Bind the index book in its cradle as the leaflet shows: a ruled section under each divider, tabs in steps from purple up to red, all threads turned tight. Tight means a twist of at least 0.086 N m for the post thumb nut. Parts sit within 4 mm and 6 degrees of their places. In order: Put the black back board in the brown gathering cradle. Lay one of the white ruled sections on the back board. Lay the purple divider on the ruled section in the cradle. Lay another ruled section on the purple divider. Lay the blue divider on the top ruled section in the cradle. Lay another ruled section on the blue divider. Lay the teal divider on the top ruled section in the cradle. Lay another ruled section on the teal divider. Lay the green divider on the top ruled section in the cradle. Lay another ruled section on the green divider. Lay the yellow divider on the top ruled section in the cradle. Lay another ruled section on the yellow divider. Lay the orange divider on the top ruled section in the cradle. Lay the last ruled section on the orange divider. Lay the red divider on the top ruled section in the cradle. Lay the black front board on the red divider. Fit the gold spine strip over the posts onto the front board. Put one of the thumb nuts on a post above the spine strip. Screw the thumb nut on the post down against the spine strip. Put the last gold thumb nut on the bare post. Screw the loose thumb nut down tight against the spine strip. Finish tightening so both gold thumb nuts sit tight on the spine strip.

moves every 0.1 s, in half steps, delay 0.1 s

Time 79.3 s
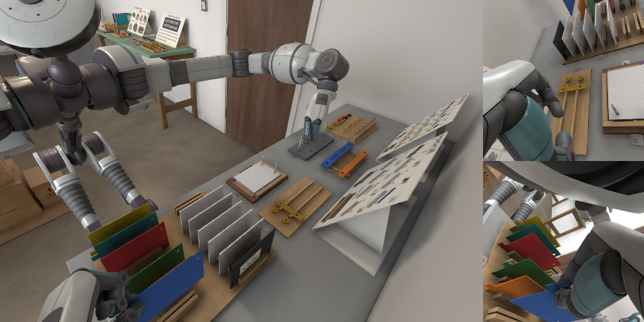C538 R462598289533583546446477581000t521547652i525563655m509554579e362591268 L562604421500600500530500595012t524465633i526419635m508446593e503573527

R520480577480498482500
R523496591477496477500
R522504597474496477500e496490498
R523506599474496477500
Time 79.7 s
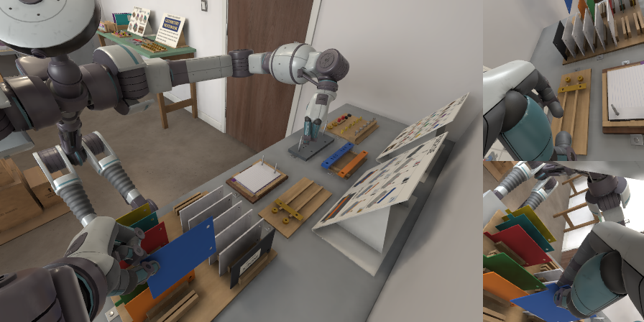C538 R467592306544584532442499582000t521548653i525563655m509556579e362587268 L562604421500600500530500595012t524465633i526419635m508446593e503573527

R522508600474496477500
R524508600474496474500
R524508600474496474500
R524510600474496477500
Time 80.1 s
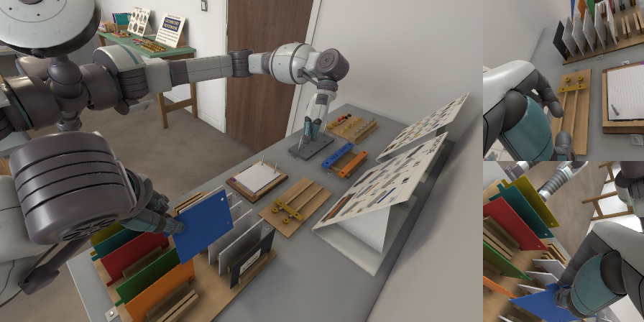C538 R473594327558580516443527578000t521548653i525563655m509556579e366585269 L562604421500600500530500595012t524465633i526419635m508446593e503573527

R524510600474496477500
R524510600473496475500
R523510599474496474500
R525512598473496475500
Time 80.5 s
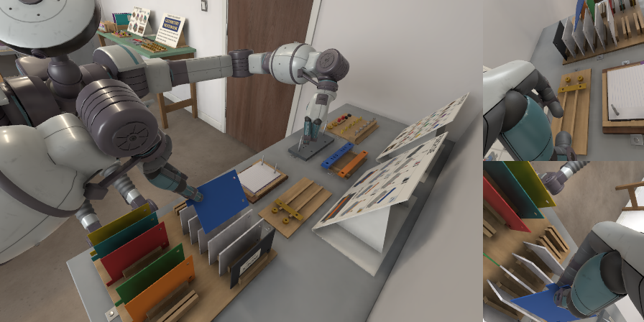C538 R479595348571570501448552568000t521548653i525563655m509556579e377582272 L562604421500600500530500595012t524465633i526419635m508446593e503573527

R525512598473496475500e567472529
R528516598474496477500e574472536
R527522594474496477500e579480542
R529532590474496477500e578486545
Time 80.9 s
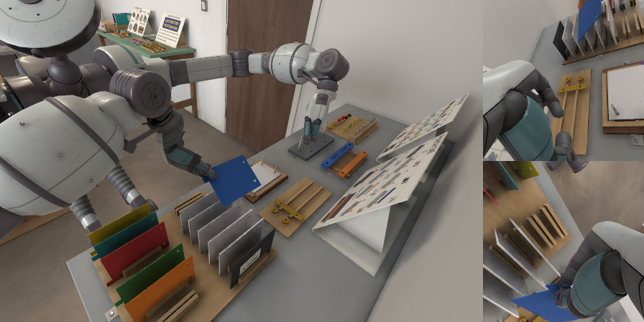C538 R486597369582556490457573554000t521548653i525563655m509556579e393576280 L562604421500600500530500595012t524465633i526419635m508446593e503573527

R530540587474496477500e580490551
R530542584474496477500e582490560
R530544584474496477500e582496564
R532544583474496477500e584496573
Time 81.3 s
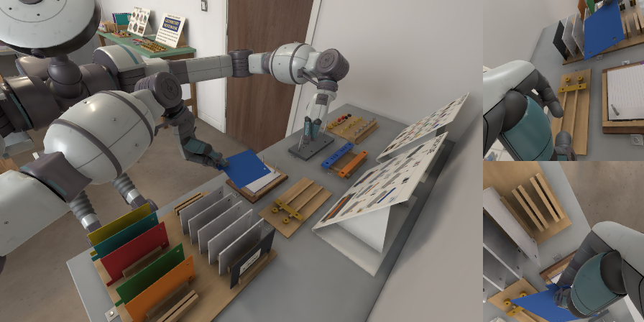C538 R493605387591538483470588537000t521548653i525563655m509556579e410574293 L562604421500600500530500595012t524465633i526419635m508446593e503572527

R531546579475496478500e579502574
R527540566480496482500e565504567
R524536552486498488500e549508556
R518526532493500493500
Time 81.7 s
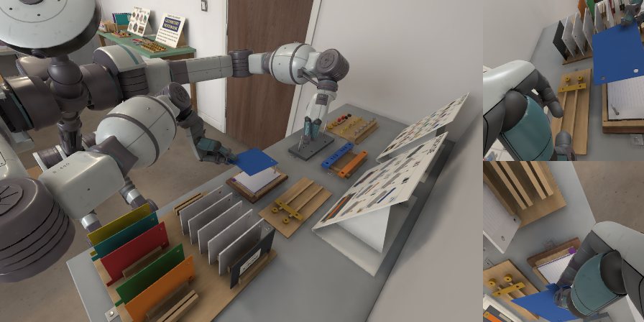C538 R499613403596522481482596521000t521548653i525563655m509556579e425574307 L562604422500600500530500595012t524465633i526419635m508446593e503573527

R508518514
R503508505
R501502502500498500500
hold
